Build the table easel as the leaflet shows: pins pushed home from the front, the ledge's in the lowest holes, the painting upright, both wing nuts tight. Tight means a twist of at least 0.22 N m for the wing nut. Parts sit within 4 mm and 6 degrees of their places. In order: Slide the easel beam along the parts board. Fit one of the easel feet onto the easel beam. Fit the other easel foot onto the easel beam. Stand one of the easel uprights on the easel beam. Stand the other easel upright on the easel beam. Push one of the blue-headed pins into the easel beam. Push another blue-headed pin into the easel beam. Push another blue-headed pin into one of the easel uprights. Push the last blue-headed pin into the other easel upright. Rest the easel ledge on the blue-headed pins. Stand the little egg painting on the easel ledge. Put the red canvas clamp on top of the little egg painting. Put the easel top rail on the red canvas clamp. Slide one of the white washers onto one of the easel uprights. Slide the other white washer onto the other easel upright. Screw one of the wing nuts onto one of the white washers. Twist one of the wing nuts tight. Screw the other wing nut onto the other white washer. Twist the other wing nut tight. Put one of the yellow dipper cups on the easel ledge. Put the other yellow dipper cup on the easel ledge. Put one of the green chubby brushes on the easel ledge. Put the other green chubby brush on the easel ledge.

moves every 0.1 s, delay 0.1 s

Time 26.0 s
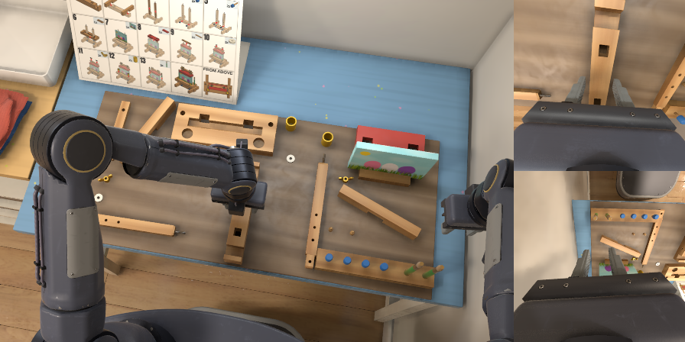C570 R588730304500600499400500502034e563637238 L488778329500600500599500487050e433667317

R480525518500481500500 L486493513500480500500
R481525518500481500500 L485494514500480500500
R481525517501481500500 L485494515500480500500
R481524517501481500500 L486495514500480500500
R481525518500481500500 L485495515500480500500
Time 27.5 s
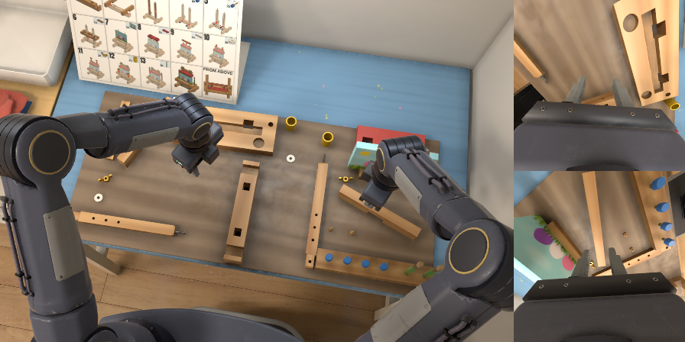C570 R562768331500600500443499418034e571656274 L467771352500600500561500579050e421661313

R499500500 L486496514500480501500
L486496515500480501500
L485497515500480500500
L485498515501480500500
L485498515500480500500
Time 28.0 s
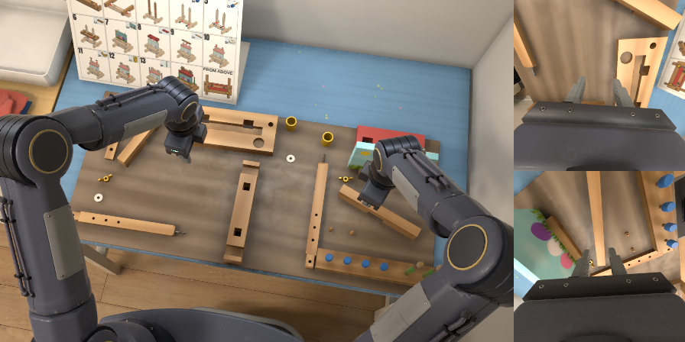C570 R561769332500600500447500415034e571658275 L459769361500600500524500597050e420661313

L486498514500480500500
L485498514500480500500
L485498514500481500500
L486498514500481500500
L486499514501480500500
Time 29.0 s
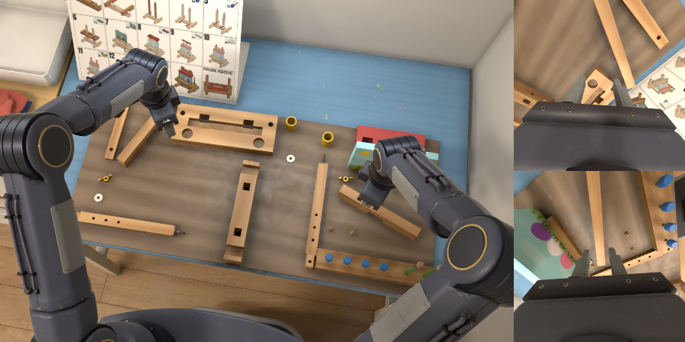C570 R561769332500600500447500415034e571658275 L444769376500600500454500589050e419665316

L486501513500480500500
L486501513500480500500
L486500513500480500500
L487500511500481500500
L490499509501483500500
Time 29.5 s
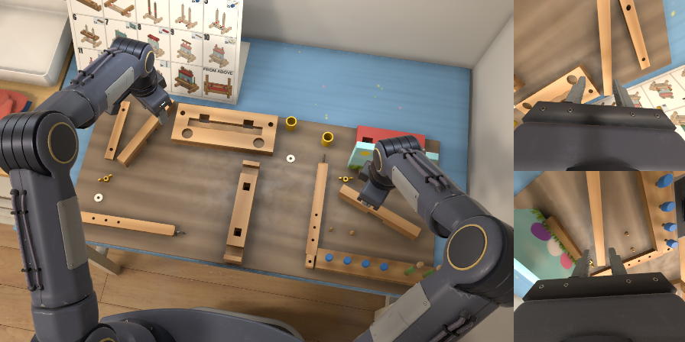C570 R561769332500600500447500415034e571657275 L437769383500600499425501566050e419669318

L493499506501488500500
hold
hold
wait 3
R500499498
hold
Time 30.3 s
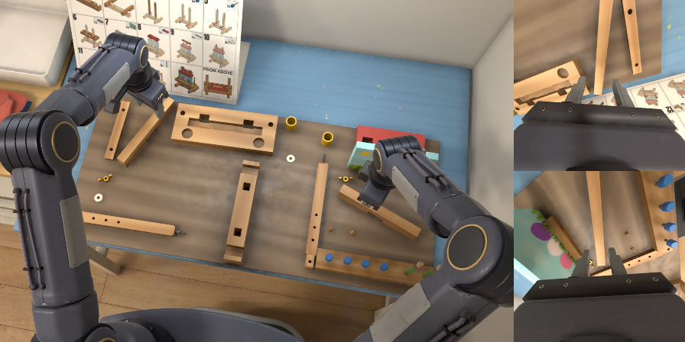C570 R561769332500600500447500415034e571657275 L435769386500600500417500555050e419671319

hold
R499499499
hold
R499501500
R499511500
R499523500
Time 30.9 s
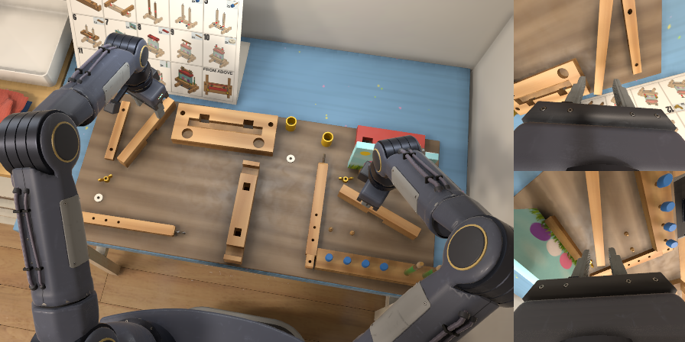C570 R561770332500600500447500415034e571657275 L435769385500600500417500555050e419671319

R499531500
R500531500
R500526499
R500518499500500500500
R500509499
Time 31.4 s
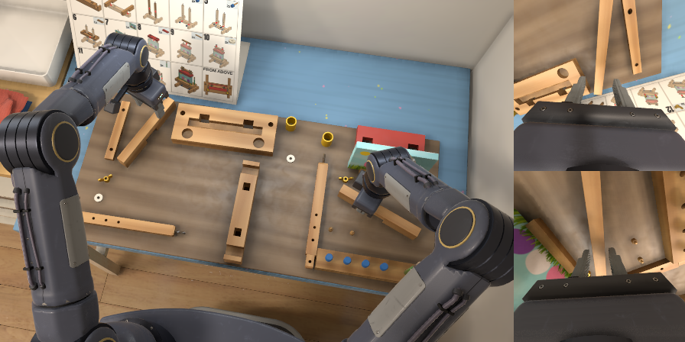C570 R560785332500600500447500415034e572665282 L435769386500600500417500555050e419671319

R500503499
hold
hold
R499499499500500500466
hold
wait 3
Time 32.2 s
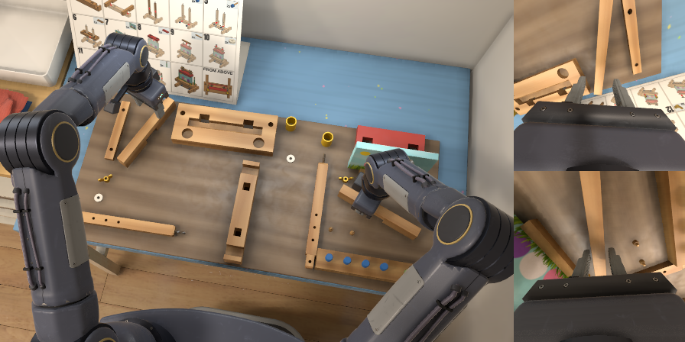C570 R560786332500600500447500415025e572667284 L435769386500600500417500555050e419671319

hold
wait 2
R495494498500499500500
R485483494501498500500
R473475490501496500500
R462474486500495501500
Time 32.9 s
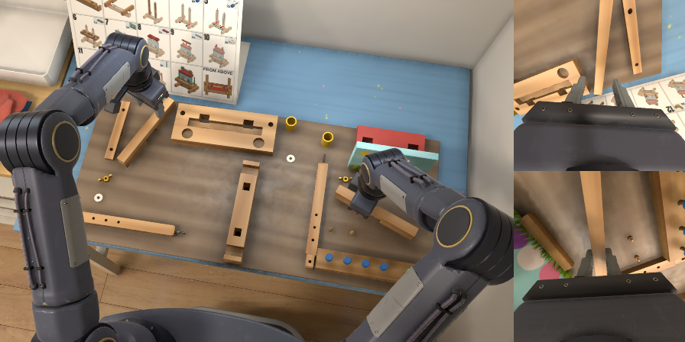C570 R557782331500600501448500414021e571664283 L435769386500600500417500555050e419671319

R454476485500494501500
R452479484500493501500e485484494
R451480484501493502500
R452482484500494502500
R451484485500494502500
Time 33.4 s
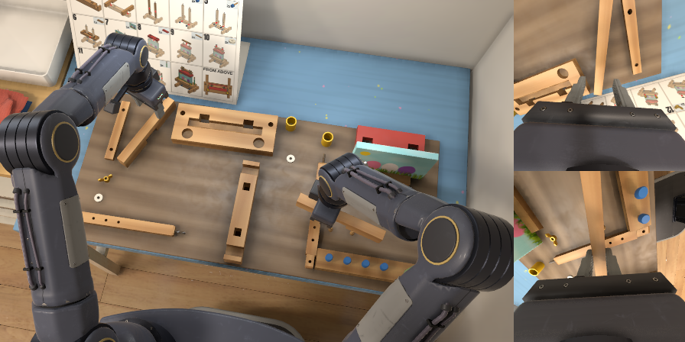C570 R533771323497600502458500409021e563654278 L435769385500600500417500555050e419671319

R449487484500493501500
R449490484501493501500
R447493483501493502500
R449498484500494502500
R449504483500494502500
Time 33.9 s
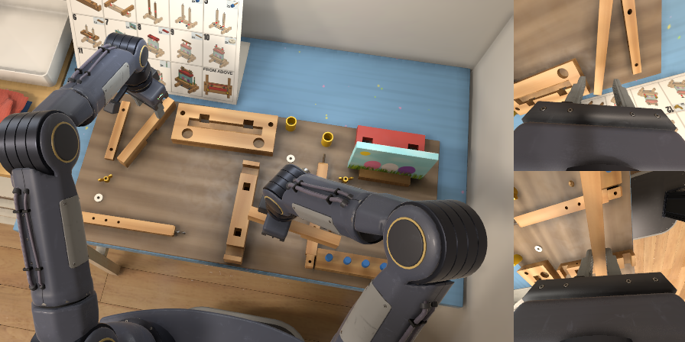C570 R506766315495600502469500405021e551649279 L435769385500600500417500555050e419671319

R450509483500493501500 L500499499
R451513482501493502500
R457515483501494502500
R465515484500495502500
R476511489500496501500
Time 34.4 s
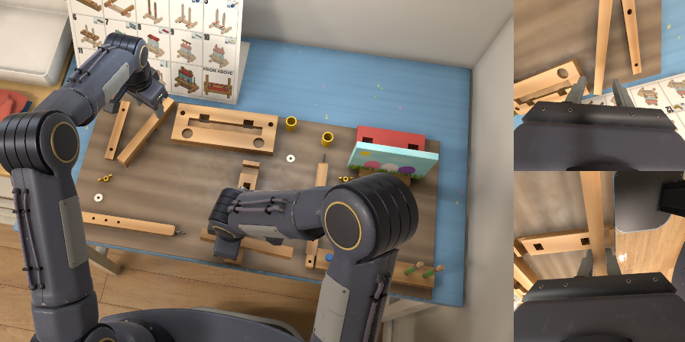C570 R482772307492600502480500402021e533652287 L434769386500600500417500555050e419671319

R488505494
hold
hold
hold
hold
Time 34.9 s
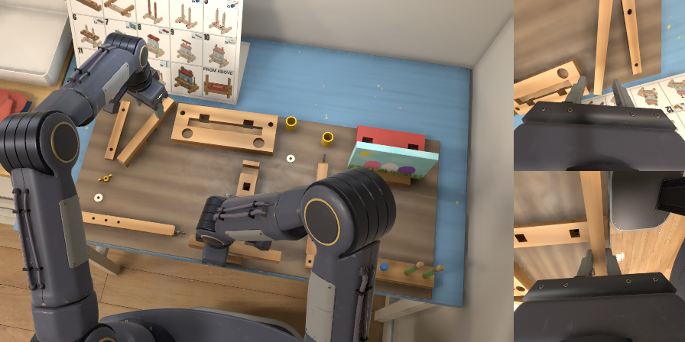C570 R477774305491600501483500401021e527653290 L434769386500600500417500555050e419671319

R501503499
R501507499
R500506499
R499502500
R498500500
R498500499500500499500
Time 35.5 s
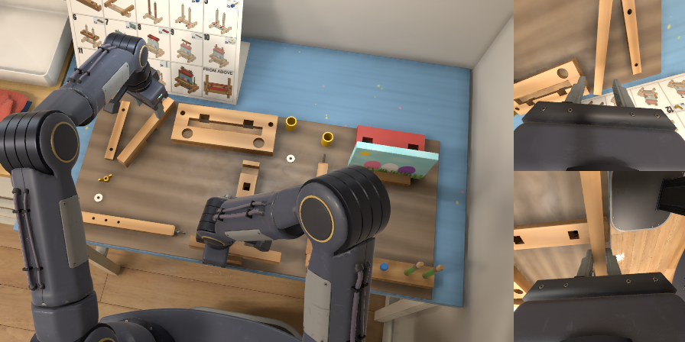C570 R477777305491600501483500401021e526654291 L434769386500600500417500555050e419671319

R498502499500500497500
R498503499500500495500
R499502499500500496500
hold
hold
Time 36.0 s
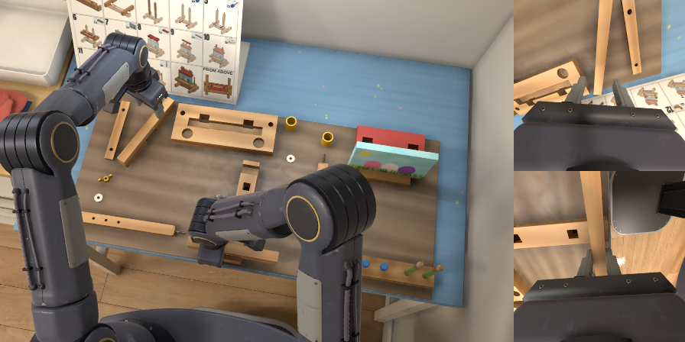C570 R476778305497600501483500401021e522655291 L434769386500600500417500555050e419671319

hold
hold
R501500499
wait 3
R501502499495501499500
R501505499491501498500
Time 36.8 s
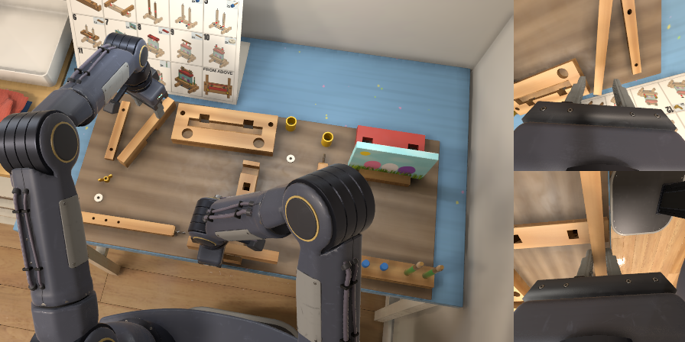C570 R476778305497600501483500401021e522655291 L434769385500600500417500555050e419671319

R501507500490500499500
R500507500491500500500
R500505499
R500503499
R501501500
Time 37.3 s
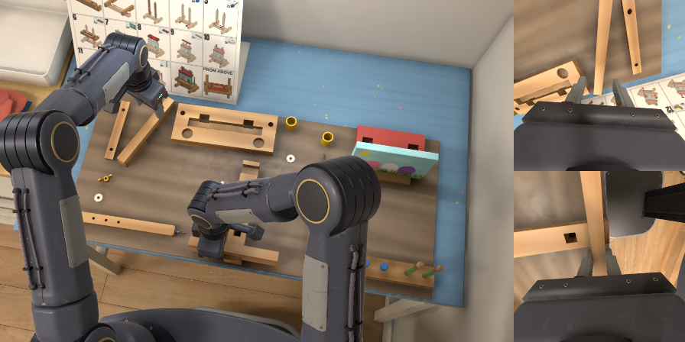C570 R476781305498599486482486403021e526663298 L434769386500600500417500555050e419671319

hold
R501500501
hold
R501502501503500500500
R501503500506500499500
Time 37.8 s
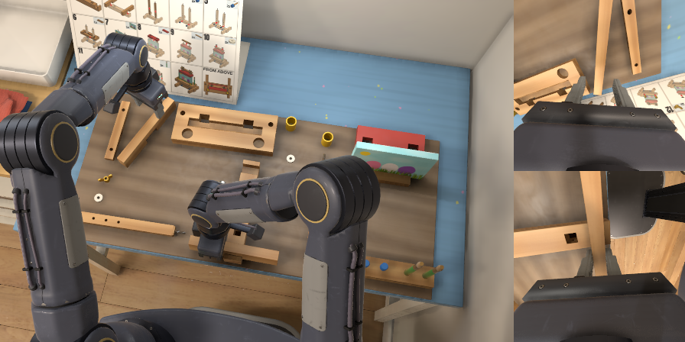C570 R476782306498599487482487403021e526664298 L434769385500600500417500555050e419671319

R500506499508500498500
R500508498509500498500
R501508498506500499500
R501506498504500500500
hold
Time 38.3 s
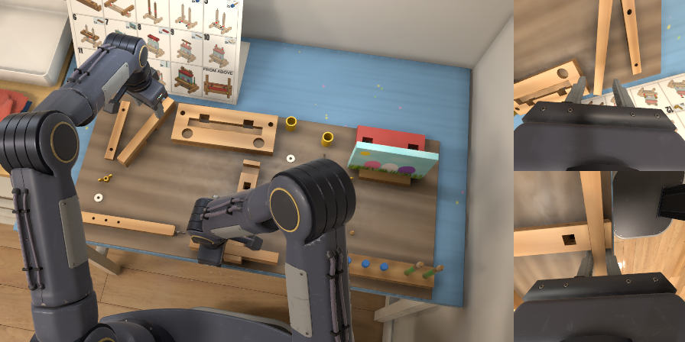C570 R476786306500600499482499402021e517661295 L434769385500600500417500555050e419671319

hold
hold
R501500499500500500514
R500500499500500500513
hold
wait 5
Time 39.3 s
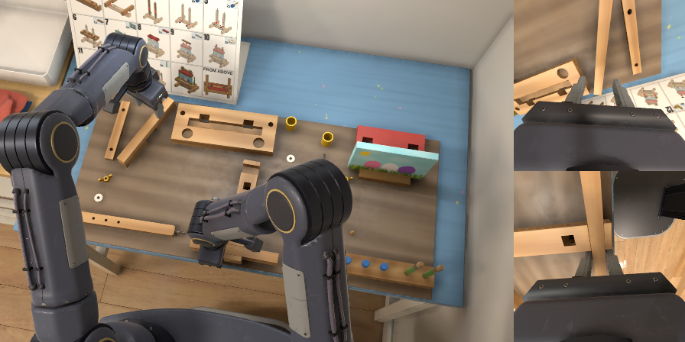C570 R476786306500600500482500402033e516661295 L434769386500600500417500555050e419671319

R501491499 L501506499
R501477499 L501518499500500501500
R507471500500504498500 L500528499
R518478502499510496500e518489492 L500530500
R527486504498516494500 L500528499
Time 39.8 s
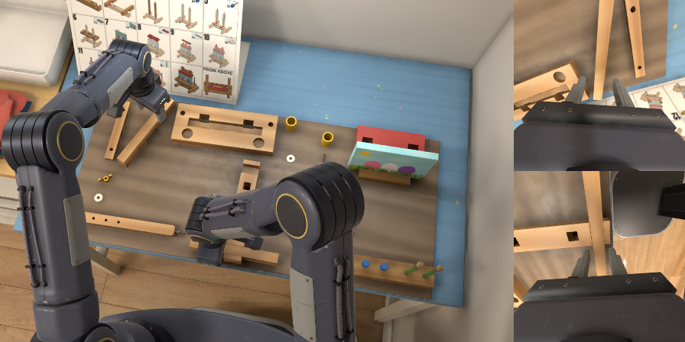C570 R477779306501600500480500402034e519656292 L435776386499600500417500555050e420674321

R533490505497518493500 L501523499
R535491505497518493500 L500514499
R536492504497518494500
R535492504497519494500
R536492504496519494500 L501499499
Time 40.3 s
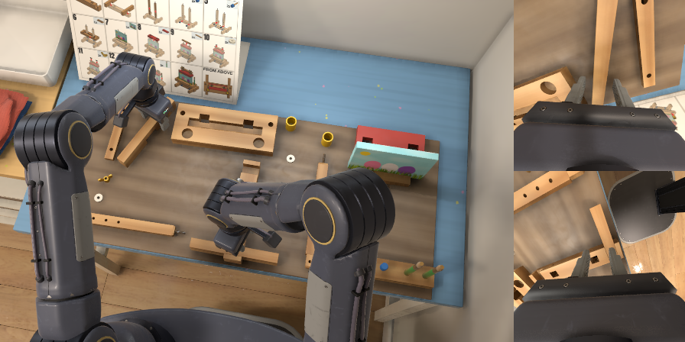C570 R493774309511599494452500412034e528653289 L434786386499600500417500555050e421680324

R535492504495518494500
R535493504495518494500
R535493504495519494500
R533494504495518495500
R534494504494518496500
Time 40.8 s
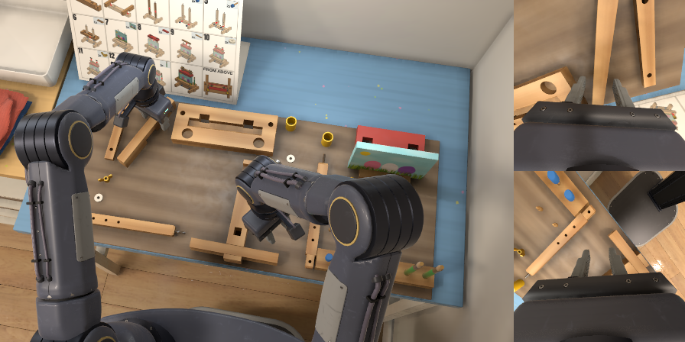C570 R511770311517597481425500434034e536652287 L434786386499600500417500555050e421680324

R533494503494518496500
R533494503494518496500
R531495503494518497500
R532496504493519497500
R531496503493518498500
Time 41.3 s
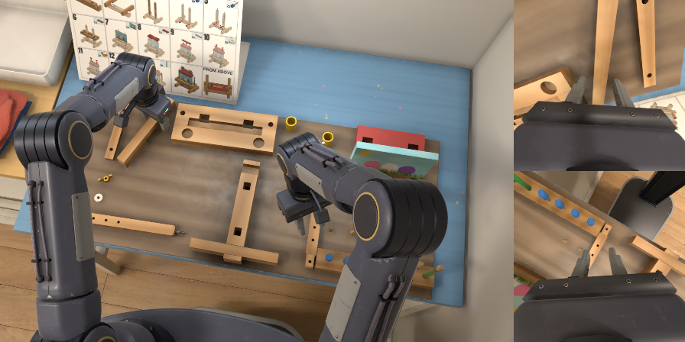C570 R529767314514593465408500462034e544654288 L434786386499600500417500555050e421680324

R530497503493518498500
R529497504493518498500
R530497504492518499500
R529497504493518500500
R526498503494517500500
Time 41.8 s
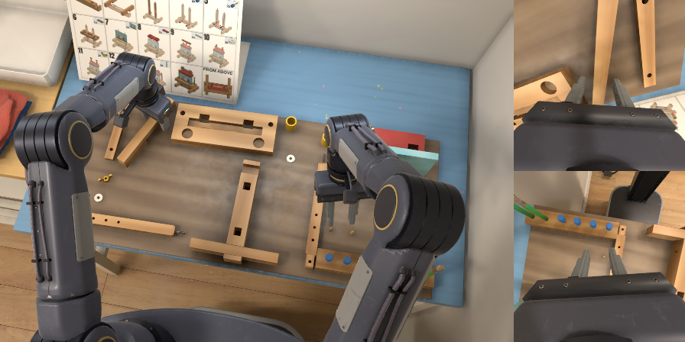C570 R544765316503586450400500494034e551659290 L435786386499600500417500555050e421680324

R521498503494515500500
R515498502496511500500
R507499500498505500500
hold
R499499499
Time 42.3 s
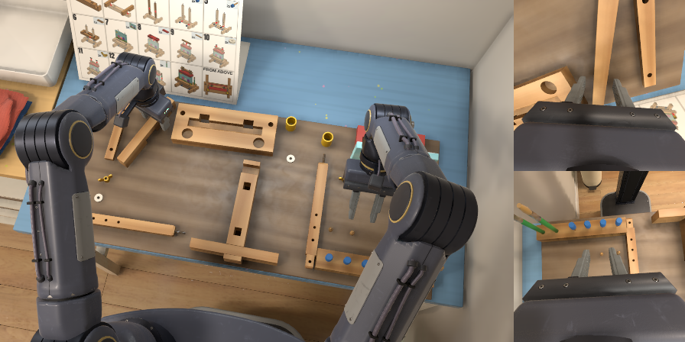C570 R554765318490582443401500517034e557664292 L435786386499600500417500555050e421680324

hold
hold
hold
R499499499
hold
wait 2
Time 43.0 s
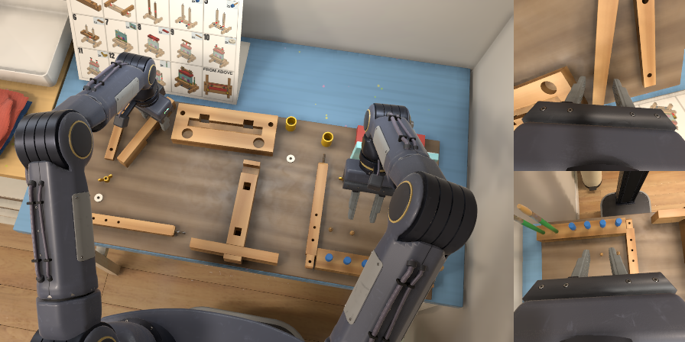C570 R553765318491582443401500516034e556664292 L435786386499600500417500555050e421680324

L500499499500500500460
L500499499500500500460
L500499499500500500460
hold
L500499499500500500462
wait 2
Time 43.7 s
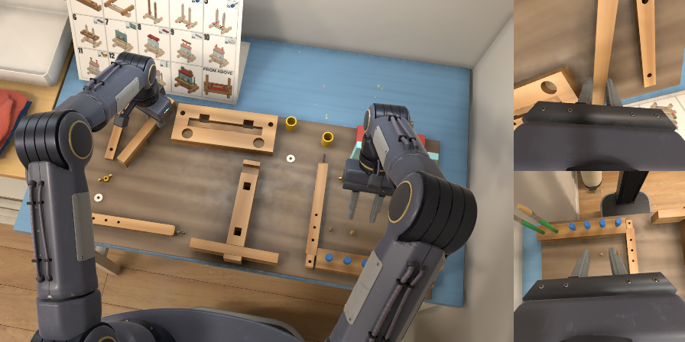C570 R553765318491582443401500516034e556664292 L435786386499600500417500555021e421680324

hold
L500490498500502500500
L501474498500507499500
L506461496501512499500
L513457492501516499500
L523461487501519499500
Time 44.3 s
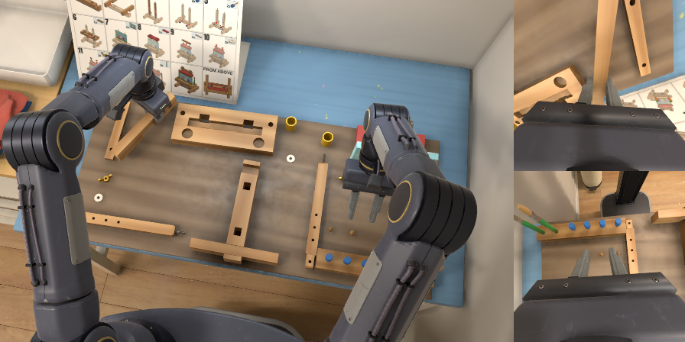C570 R553764318491582443401500516034e556664292 L436775385501600501424500565021e419675322

L532469483501520499500
L539478480501519499500
L544485478500519499500
L546491477500519499500
L548496477500520499500
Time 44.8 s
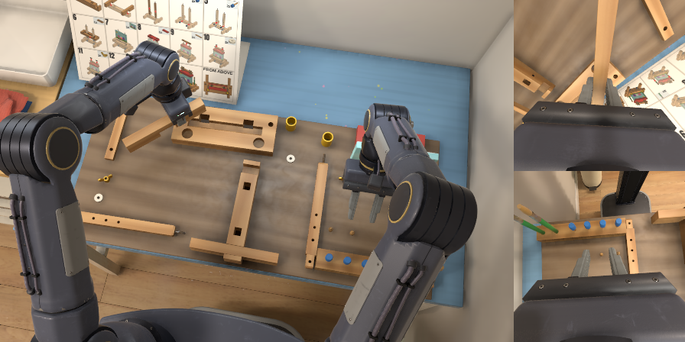C570 R553765318491582443401500516034e557664292 L455763376503600501451500587021e423663315

L548500476501520499500
L548505475500519499500
L547508474500519498500
L546511475500519498500
L544514474500519498500
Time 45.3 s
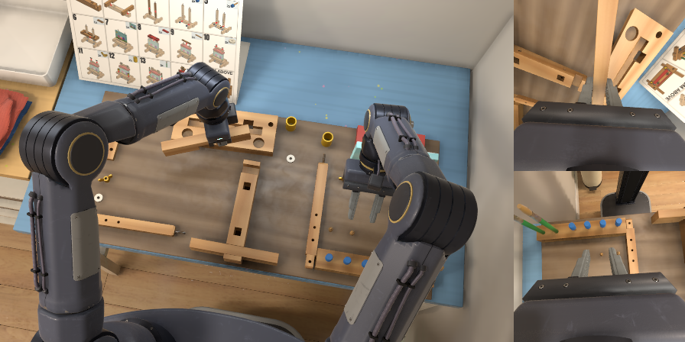C570 R554765318491582443401500516034e556664292 L480765364506600501484500599021e432662314

L543516474500519498500
L539516477501518498500
L533515481500515499500
L523511486500511499500
L509504493
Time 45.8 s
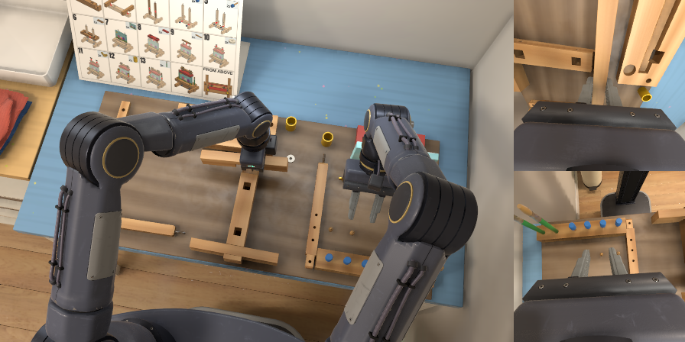C570 R554765318491582443401500516034e556664292 L500774352508600499515500599021e443668316

L501500497
L499499499500500500500
hold
L499501499
L498506499
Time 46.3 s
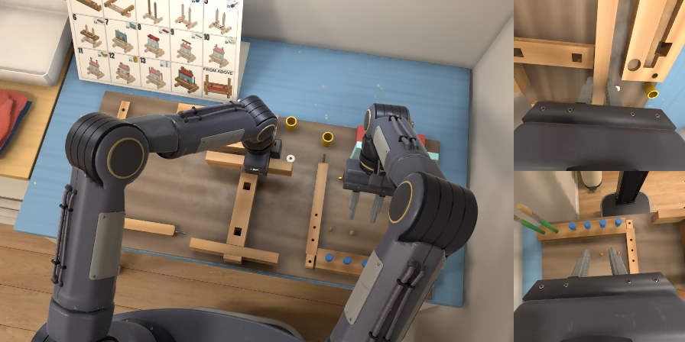C570 R554765318491582443401500516034e556664292 L502774352508600499517500598021e445669316

L498507499
L500504499
L502500499
L502499498
L502500498501501502500
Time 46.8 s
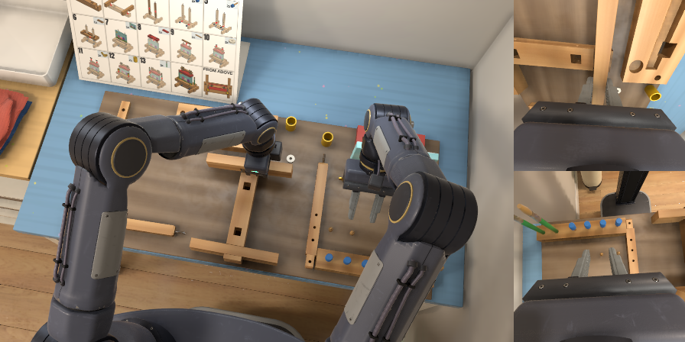C570 R554765318491582443401500516034e556664292 L502777351508600498517500598021e446670317

L501502499501501504500
L501503499501500505500
hold
hold
hold
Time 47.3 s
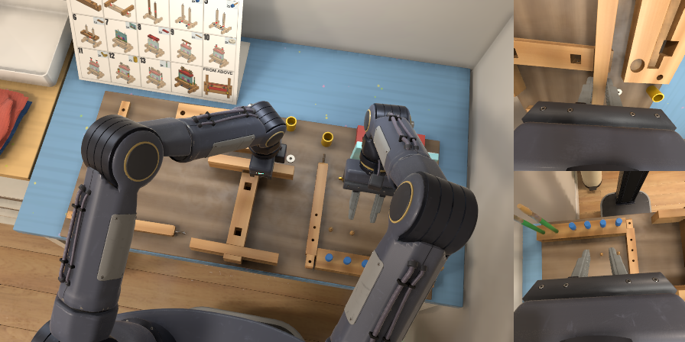C570 R554765318491582443401500516034e556664292 L503778351503600500518500598021e450671316

hold
hold
L499499499
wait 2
L499502499504501501500
L499505499509501502500
L499507498511501501500
L499506498510500500500e508494493
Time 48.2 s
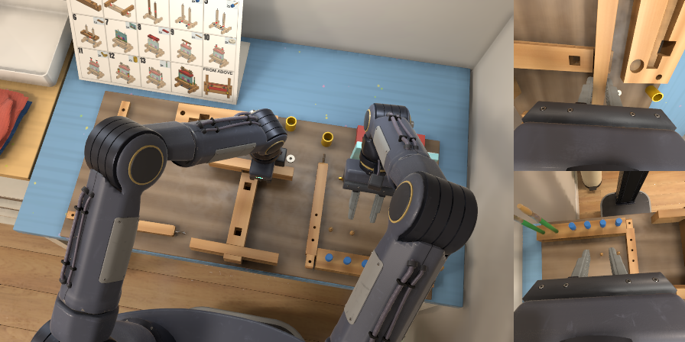C570 R554765318491582443401500516034e556664292 L503780351501600507519493598021e452670315

L499505499506500499500e504498497
L499503499
hold
L499500497
hold
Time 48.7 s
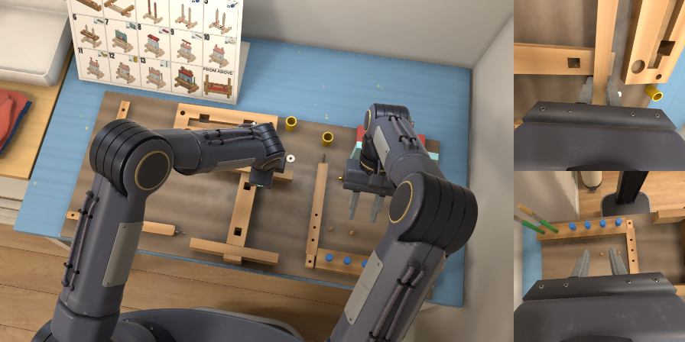C570 R554765318491582443401500516034e556664292 L502782351502599514519486597021e454668313

L499500497
L499501498497500501500
L499503498494500501500
L499506499492500502500
L499508500492500502500
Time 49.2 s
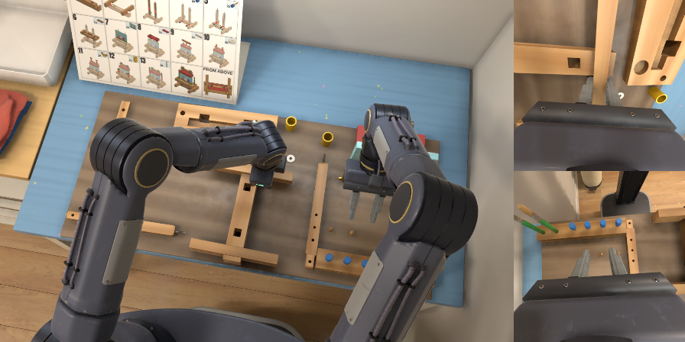C570 R554765318491582443401500516034e557664292 L502783350501600509519491598021e454670314

L500508500494500501500
L499506500496500500500
L499503499
hold
hold
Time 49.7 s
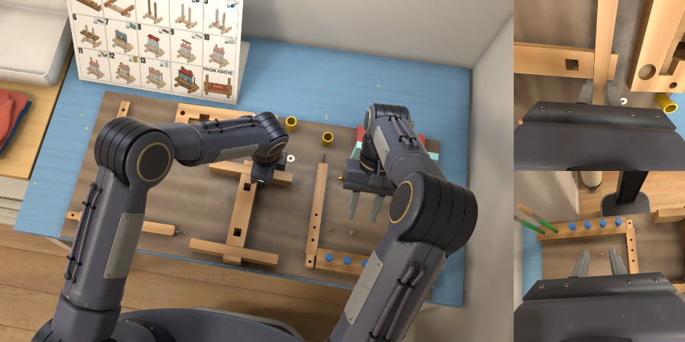C570 R554765318491582443401500516034e556664292 L502786350500600500519500598021e453676318

L499500499500500500514
L499500499500500500513
hold
hold
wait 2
L500492499
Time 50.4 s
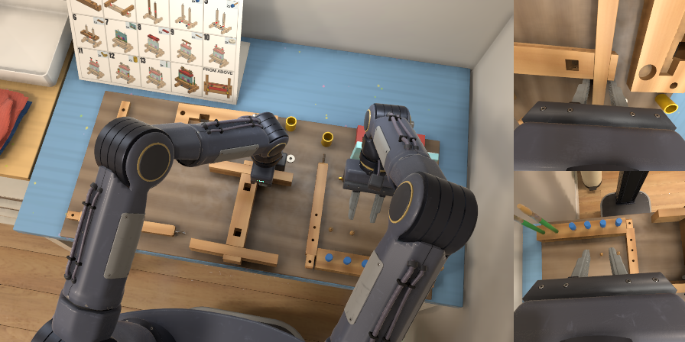C570 R554765318491582443401500516034e557664292 L502787350499600500519500598034e453676318

L500478499
L490471496501500503500
L472475489502500508500
L457482483503499512500
L450489480502499514500
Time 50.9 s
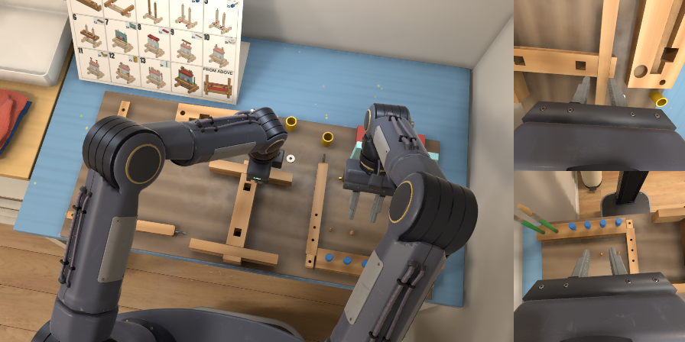C570 R554765318491582443401500516034e557664292 L497777348494600502519499598034e450668314

L447491479502499515500
L446493480502499515500
L446493480503499515500
L444495481503499516500
L446496481503500515500
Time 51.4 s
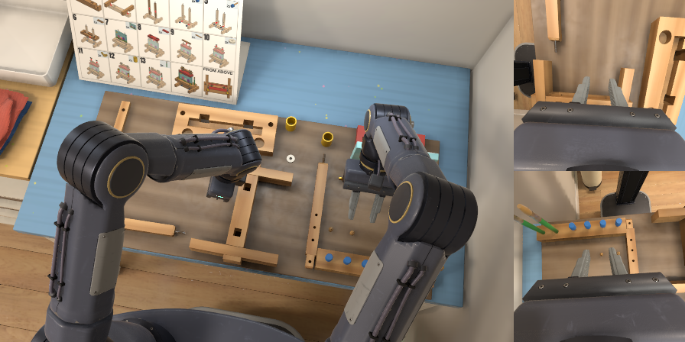C570 R554765318491582443401500516034e557665292 L473773339472596505518500598034e448656306

L445498482502500515500
L444499482502499516500
L445500483502499516500
L445500482503499516500
L445500482503499515500
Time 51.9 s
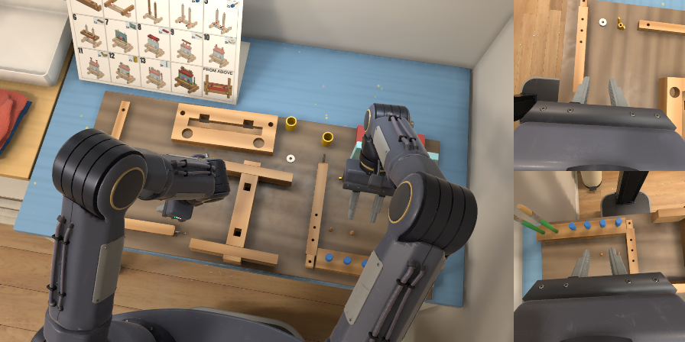C570 R554765318491582443401500516034e556665292 L442772329445583509516500599034e450652301

L450500483502499514500
L456499485502499513500
L470499489501500510500
L486499494
L497499498
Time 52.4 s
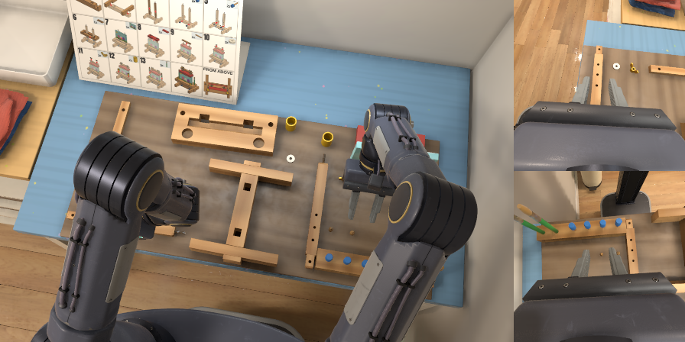C570 R554765318491582443401500516034e556665292 L419772321427568511515500599034e455655302

hold
hold
L496512500
L493525501501500500500
L492532501
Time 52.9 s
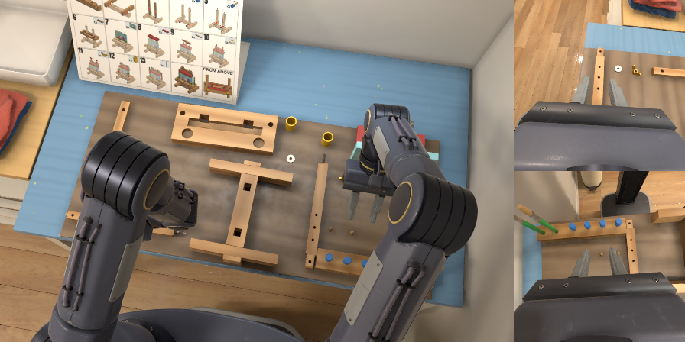C570 R554764318491582443401500516034e556664292 L418775321426567511515501599034e456657303

L493531500
L494525499500500500500
L495519499
L497510500
hold
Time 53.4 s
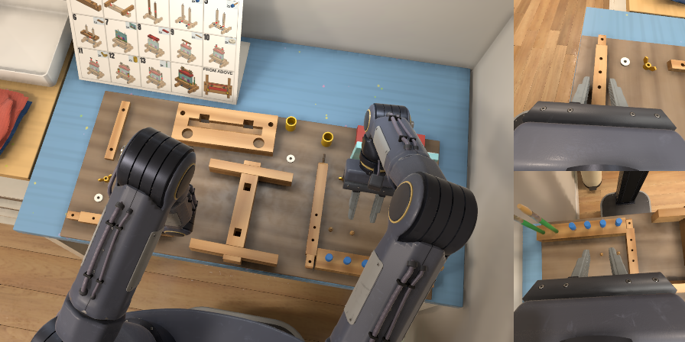C570 R554765318491582443401500516034e556664292 L415788321426566511515500599034e463671311

hold
hold
L500500499500500500466
hold
hold
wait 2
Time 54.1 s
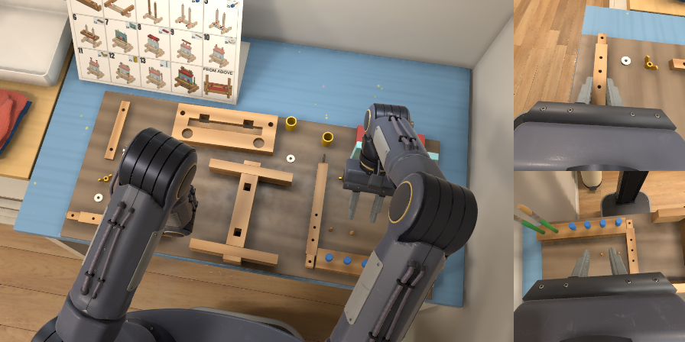C570 R554765318491582443401500516034e556664292 L415789321426566511515500599024e463672311

hold
L501494499500500497500
L504485499499500493500
L508477499498500488500
L514476498498500484500
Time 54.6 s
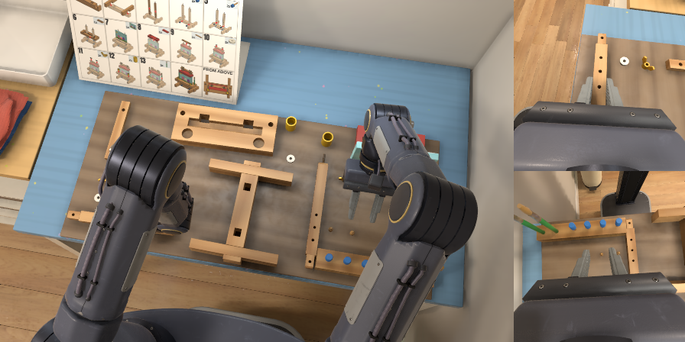C570 R554765318491582443401500516034e556665292 L416785321431571511515500599023e460667310

L519476498497500482500
L522476497497501481500
L524476497497501480500
L525477497497500481500
L527478497496500481500
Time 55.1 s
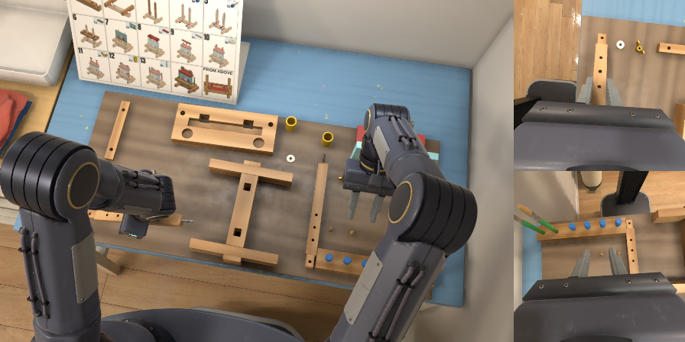C570 R553765318491582443401500516034e557665292 L427773320458590508516499599023e436647298

L529478497496500481500
L529479496497500481500
L530480496497501481500
L531480496497501481500
L533481496496500481500
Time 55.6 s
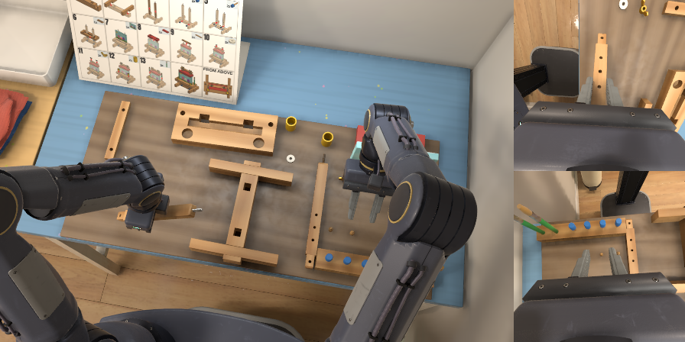C570 R553765318491582443401500516034e556665292 L440763319487599503517500599023e417639287

L534483496496500481500
L535484496496500480500
L535486495497500481500
L536488495497500481500
L537490495496501480500
